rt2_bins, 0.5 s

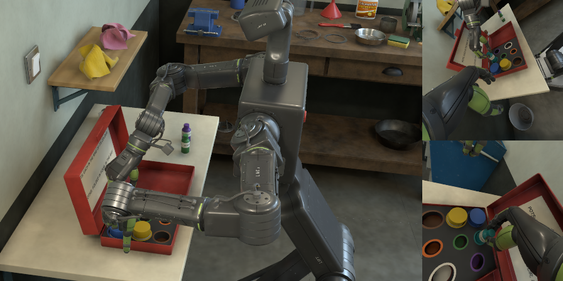R 398 171 937, 1 0 -100, 58 82 1, 14, tips 15 30 124, 23 58 126, 6 60 125, -10 43 56, -22 42 51. L 321 401 1003, 1 1 -100, -35 94 0, 63, tips 15 -8 125, 24 -85 126, 7 -86 126, -10 -40 66, -22 -39 60. Base. Camera -25 1432 1965, 12 -84 -53, -98 -17 5

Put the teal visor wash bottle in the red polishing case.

0 128 128 115 128 128 128 255 128 128 128 128 128 128 128 128 128 128 128 128 128 128 128 128 128 128 128 128 128 88 128 128 128 128 128 128 128 128 128 128 128 128 128 128 128 128 128 128
